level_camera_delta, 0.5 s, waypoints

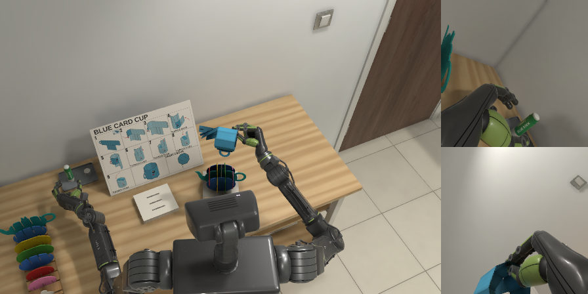R 94 1267 1075, -94 -7 32, 32 -35 88, 0, tips 15 40 124, 24 49 125, 6 51 125, -10 43 56, -22 42 51. L -554 1550 1020, -15 21 97, 99 0 15, 57, tips 15 -10 124, 24 -83 125, 6 -83 125, -10 -40 67, -22 -39 60. Base. Camera 1643, 3 79 62, 100 -3 0

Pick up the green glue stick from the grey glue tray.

R500500500t508535480i493480490m499481488r500500500l500500500 L500507501500500500501t500500500i500500500m500500500r500500499l500500500 B500500500
